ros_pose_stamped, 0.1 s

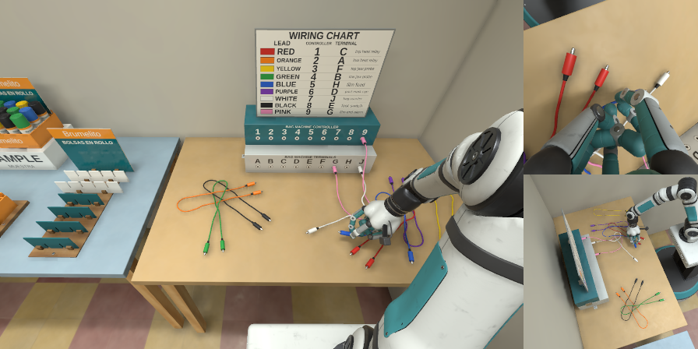R 431 -120 883, 3 35 -93, 97 21 11, 16, tips 0 23 108, 19 -2 147, 13 13 147, 4 -6 127, 22 9 82. Base. Head 0 45. Camera 23 186 1557, 71 0 -71, 0 -100 0
pose: {position: {x: 0.4312, y: -0.1201, z: 0.8828}, orientation: {x: -0.612, y: -0.770, z: -0.150, w: 0.101}}
gripper: {position: 0.0164}
thumb: {thumb_x: 0.0000, thumb_y: 0.0235, thumb_z: 0.1075}
index: {index_x: 0.0188, index_y: -0.0015, index_z: 0.1475}
middle: {middle_x: 0.0125, middle_y: 0.0127, middle_z: 0.1472}
ring: {ring_x: 0.0038, ring_y: -0.0061, ring_z: 0.1267}
little: {little_x: 0.0224, little_y: 0.0094, little_z: 0.0816}
base: {forward: 0.0000, left: 0.0000, turn_left: 0.000}
head: {pan: 0.001, tilt: 0.785}

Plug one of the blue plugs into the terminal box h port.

pose: {position: {x: 0.4412, y: -0.1202, z: 0.8841}, orientation: {x: -0.706, y: -0.684, z: -0.164, w: 0.078}}
gripper: {position: 0.0236}
thumb: {thumb_x: 0.0000, thumb_y: 0.0276, thumb_z: 0.1005}
index: {index_x: 0.0168, index_y: 0.0033, index_z: 0.1456}
middle: {middle_x: 0.0140, middle_y: 0.0079, middle_z: 0.1456}
ring: {ring_x: 0.0094, ring_y: -0.0130, ring_z: 0.1153}
little: {little_x: 0.0201, little_y: 0.0068, little_z: 0.0934}
base: {forward: 0.0001, left: 0.0000, turn_left: 0.000}
